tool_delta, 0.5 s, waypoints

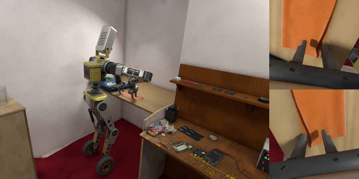R 37 637 1624, 20 94 27, 66 -33 67, 36. L -117 637 1773, 26 95 20, -66 32 -68, 36. Base. Camera 1492, 2 32 95, 100 -6 0

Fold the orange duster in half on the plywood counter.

R501485492506500500500 L501517491494500500500 B500500500
